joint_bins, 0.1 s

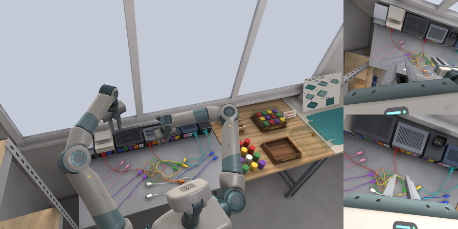R joints 118 32 -113 108 -81 72 -109, 623 -146 192, 21 0 -98, 0 -100 0, 30. L joints 134 16 -116 67 -48 97 -121, 646 123 432, 0 0 -100, 26 -97 0, 30. Torso joints 635. Base. Camera -181 237 1348, 62 -34 -71, -45 -89 3

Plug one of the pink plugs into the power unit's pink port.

128 129 128 128 128 128 128 59 128 128 128 128 128 128 128 59 128 130 136 130
